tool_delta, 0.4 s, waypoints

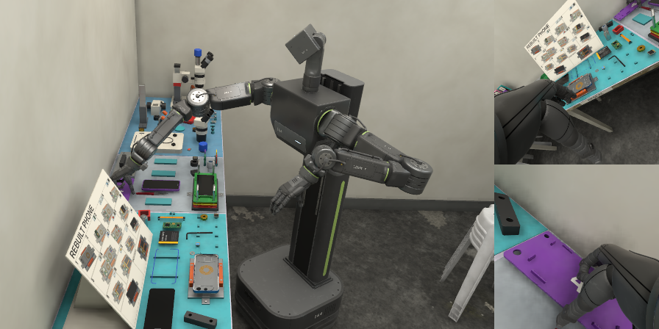R -423 1002 1510, 1 99 -17, -98 -3 -20, 60, tips 7 -7 104, 17 29 61, 4 101 103, -12 102 98, -16 28 52. L 186 810 1199, 0 100 0, 94 0 33, 81, tips 13 10 103, 18 -89 104, 3 -90 105, -11 -90 102, -24 -88 86. Base. Camera 1016, 4 48 87, 100 -7 0

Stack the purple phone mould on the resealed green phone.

R499500500500500500493t501503500i500500500m500492502r501492503 B500500500
